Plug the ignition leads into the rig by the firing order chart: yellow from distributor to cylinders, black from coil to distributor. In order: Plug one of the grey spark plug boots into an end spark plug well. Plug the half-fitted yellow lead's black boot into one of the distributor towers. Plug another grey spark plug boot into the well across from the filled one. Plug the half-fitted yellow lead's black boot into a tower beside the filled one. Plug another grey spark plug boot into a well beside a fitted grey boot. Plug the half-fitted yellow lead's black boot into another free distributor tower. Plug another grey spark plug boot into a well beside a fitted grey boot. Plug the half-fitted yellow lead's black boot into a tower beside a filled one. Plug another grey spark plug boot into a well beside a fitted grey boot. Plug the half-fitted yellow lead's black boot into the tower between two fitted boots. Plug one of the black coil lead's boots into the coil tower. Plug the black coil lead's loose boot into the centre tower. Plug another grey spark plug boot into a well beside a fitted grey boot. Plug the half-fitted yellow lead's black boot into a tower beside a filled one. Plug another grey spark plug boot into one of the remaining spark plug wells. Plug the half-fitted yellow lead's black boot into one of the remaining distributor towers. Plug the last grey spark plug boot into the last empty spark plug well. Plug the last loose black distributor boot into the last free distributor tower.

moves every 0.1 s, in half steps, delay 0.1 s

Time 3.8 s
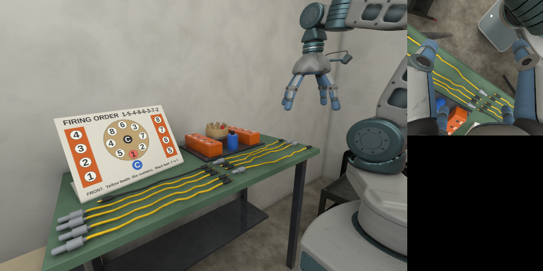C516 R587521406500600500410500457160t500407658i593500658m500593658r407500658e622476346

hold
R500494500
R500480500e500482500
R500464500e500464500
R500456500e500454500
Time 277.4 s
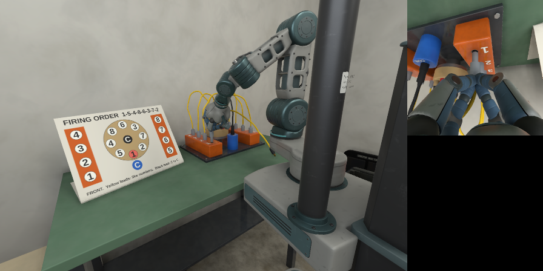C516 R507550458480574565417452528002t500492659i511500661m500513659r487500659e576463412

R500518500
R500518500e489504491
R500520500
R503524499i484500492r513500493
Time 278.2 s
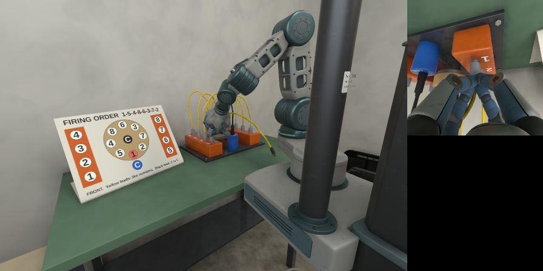C516 R507556458480572566418451529001t500494658i511500661m500514659r487500659e571464410

R499536502i484500492m500486494e484512492
R500530500t500508496m500487494r512500494
hold
hold
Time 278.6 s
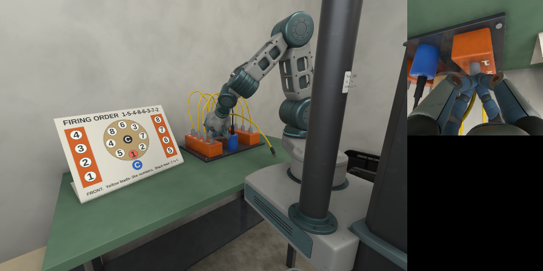C516 R508558458479572567418450529000t500495658i511500660m500514659r487500659e569465409

R500514500499498497500t500505497i487500493m500489494r511500494
R500502500500500500500t500497498i496500495m500496496r504500496
R500500500t500488499i506500497m500504498r496500498
R502500501t500486499i509500497m500506498r493500498
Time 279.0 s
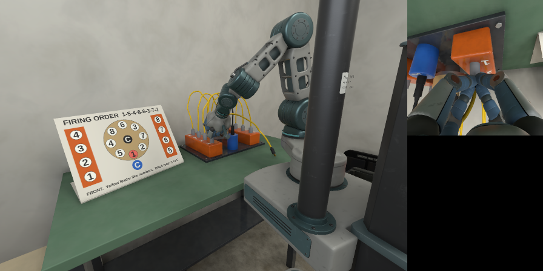C516 R507558458479571567418449528003t500492657i512500660m500515659r485500659e570465409

R499498502m500506499r494500499
R500494500m500505499r495500499
R505484485i502500500m500503500r496500500
R510470469m500501500r498500500
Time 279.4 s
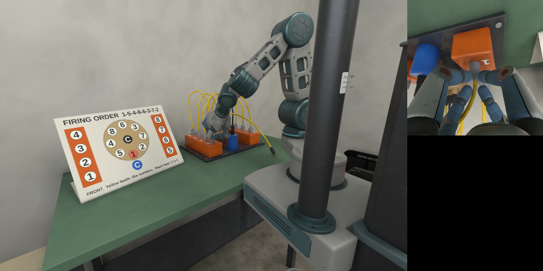C516 R507558458479572567418450529021t500480657i520500657m500520657r480500657e570465409

R517460459m500499500r501500500
R527460455497498497500
R553468456491488485500
R580480460486478474500
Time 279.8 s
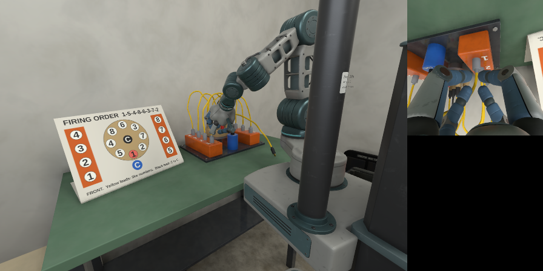C516 R512549449479573565417452527022t500479657i520500657m500521657r479500657e578464409

R598486473479468464500e617504519
R602486483475460460500e627508501
R605484491472456461500
R606484498469454462500
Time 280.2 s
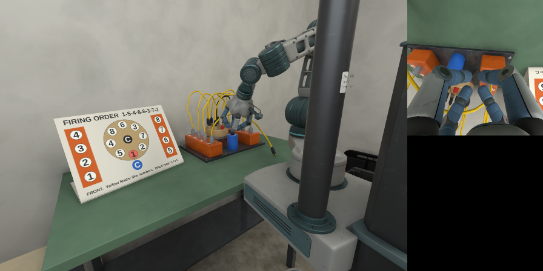C516 R532546443485586549403477510022t500479657i520500657m500520657r480500657e601464413

R605486506468450463500
R603486510469450468500
R604488513466450473500
R601492515467450476500
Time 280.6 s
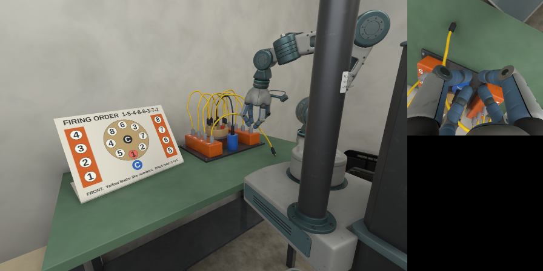C516 R555544443494597524403500477022t500479657i520500657m500520657r480500657e621468402

R593496518469454481500
R581500520474460486500
R568504516482474492500
R550506510489486495500
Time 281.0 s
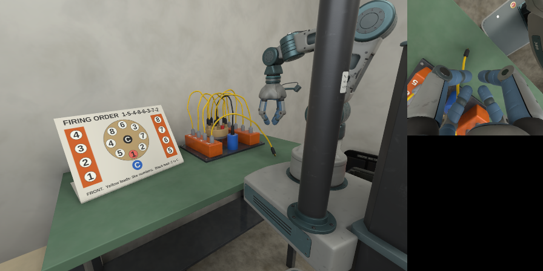C516 R572543446501600504414503450022t500479657i520500657m500520657r480500657e616466389

R528504506
hold
hold
hold
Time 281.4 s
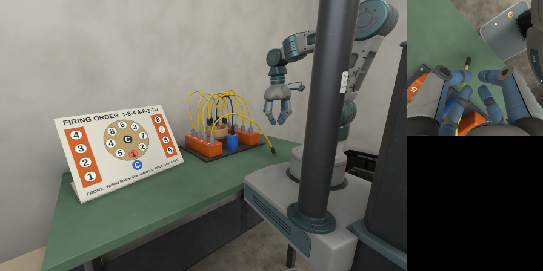C516 R579544448503600499417502444022t500479657i520500657m500520657r480500657e614465388

hold
R506520507499502506500t500498500i502500500m500502500r498500500
R510540516498506514500
R518558524495510520500
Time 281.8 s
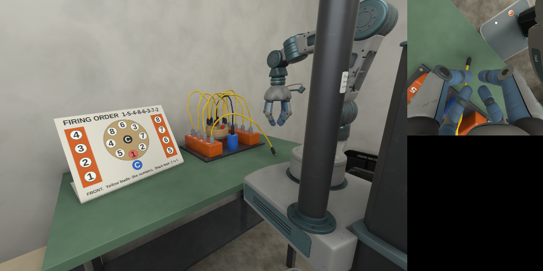C516 R579546449501600499416500445023t500478657i521500657m500521657r479500657e614465388

R519568526495512524500
R515574525495512524500
R510572518498508519500
R499562511499504511500
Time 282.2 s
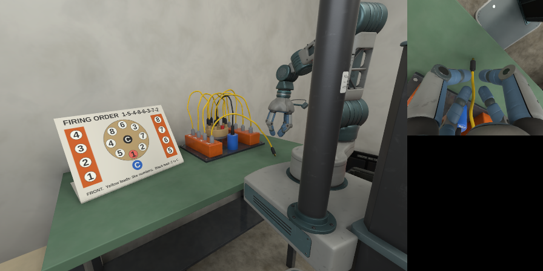C516 R582561454484599495414484452026t500477657i522500657m500522657r478500657e610463394

R492554503
R487546499
R487540499t500504500i495500500m500496500r504500500e499504526
R493524501
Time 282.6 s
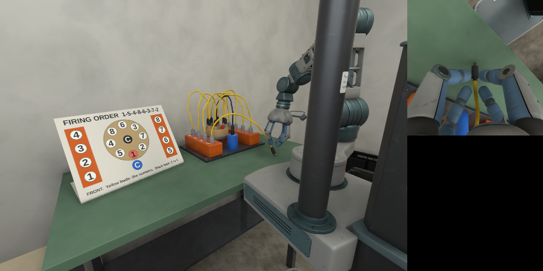C516 R580572454481598495414481453026t500477657i522500657m500522657r478500657e609464402

Rt500504500
Rt500504500i495500500m500496500r504500500
Rt500504500i495500500r504500500
Rt500504500i495500500m500496500r504500500
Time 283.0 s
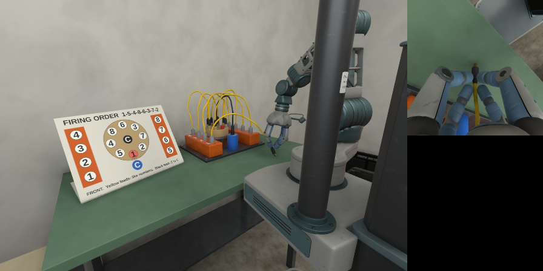C516 R580574454482598496414482453016t500483657i517500657m500518657r482500657e609464405

Rt500504500i495500500m500496500r504500500
Rt500504500i495500500m500495500r505500500
Rt500504500i495500500m500495500r506500500
Rt500505500i495500500m500494499r504500499
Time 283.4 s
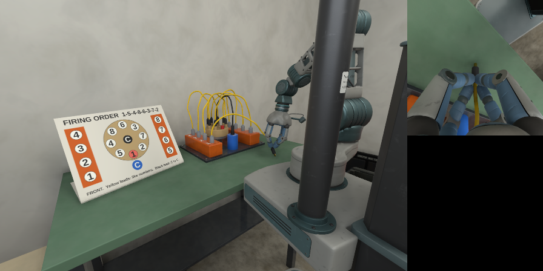C516 R580574454481598496414482453010t500487657i511500658m500517658r483500659e609464405

Rt500505500i494500500m500498499r502500499
Rt500506499i493500499r502500498
Rt500507499i492500498
Rt500508499i492500498
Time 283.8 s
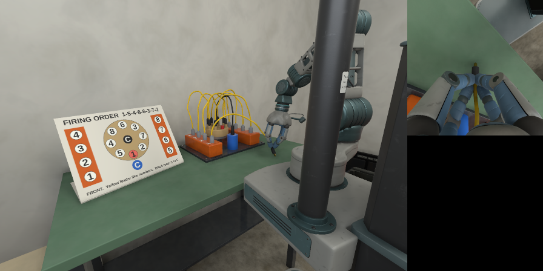C516 R580574454481598496414482453008t500489659i510500660m500517659r483500659e609464405

Rt500509498
Rt500509495i487500493m500490496r509500496
Rt500520487i470500480m500474485r526500485
Rt500531477i454500463m500458470r542500470
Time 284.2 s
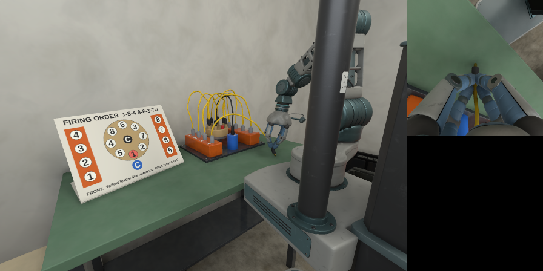C516 R580574454481598496414482453006t500490660i509500661m500516658r484500658e609464405

Rt500538469i447500447m500451456r549500456
Rt500534474i451500455m500457464r543500464
Rt500529480i456500464m500464472r536500472
Rt500523485i463500473m500471480r529500480
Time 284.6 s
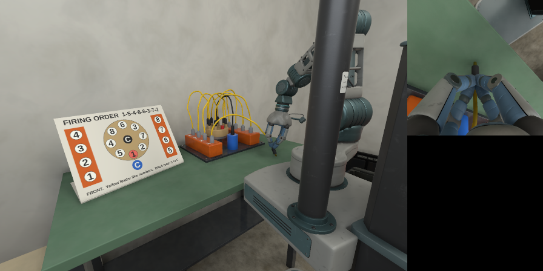C516 R580574454482598496414482453000t500492658i508500660m500512657r488500657e609464405

R499496502t500520488i468500479m500476485r524500485
R491484509501500503500t500516491i474500484m500481489r519500489
R485466519503500503500t500512493i480500488m500487493r513500493
R475446530504500506500t500509495i485500492m500492496r508500496
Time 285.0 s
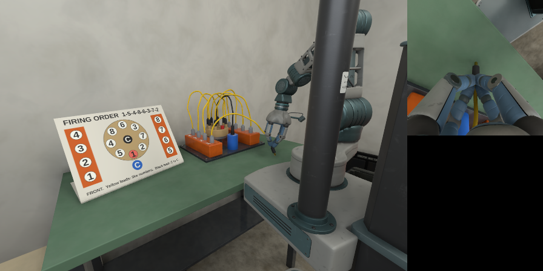C516 R579571456480598496414481453002t500492659i509500660m500512657r487500657e609464404

R466432541505498509500
R452420551508498512500t500510495r509500496
R443412557509498513500
R434412562510498516500
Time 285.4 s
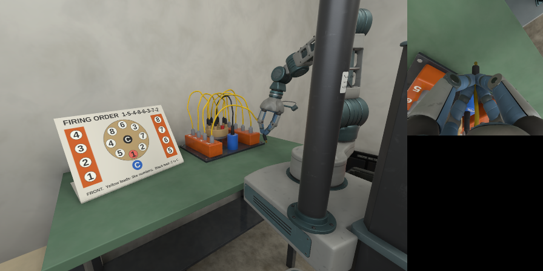C516 R570556465474597501416478451003t500491659i509500661m500513658r486500658e608464403

R428420566512496517500
R418432568512496517500
R409444568512496517500
R402462569512498517500
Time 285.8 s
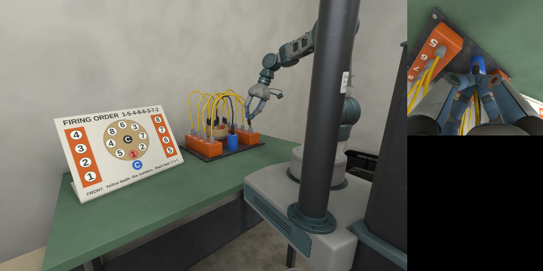C516 R554540479464593508420473447004t500491659i509500661m500513658r486500658e604464410

R400478569512498517500
R407494559511498514500
R418508548508498510500
R439514538506500507500
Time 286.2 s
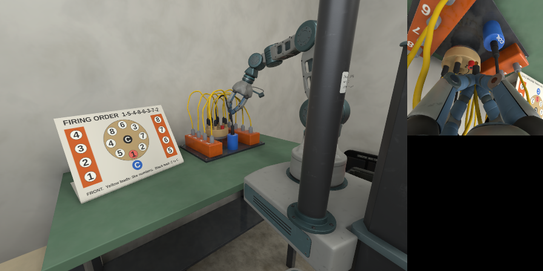C516 R534536492454588514424469443004t500491659i509500661m500514658r486500658e596466421

R456512528
R475506515
hold
hold
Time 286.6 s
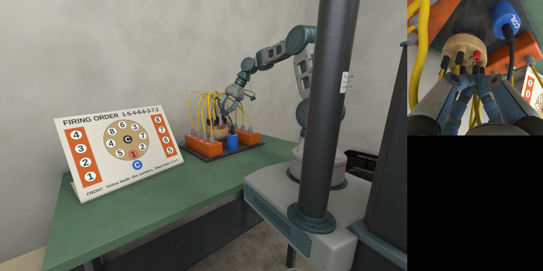C516 R527538497452587515424468443004t500491659i509500661m500514658r486500658e591467428

hold
hold
R498500499500500500500
hold
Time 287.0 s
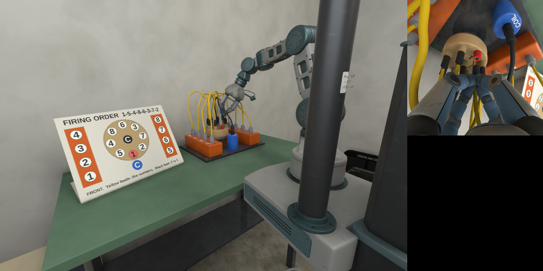C516 R526538497452586515424468443004t500491659i509500661m500514658r486500658e591467428

hold
hold
hold
hold
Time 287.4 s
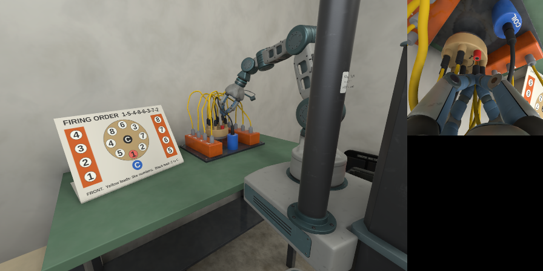C516 R526538497452586516425468442004t500491659i509500661m500514658r486500658e591467428

hold
hold
hold
hold
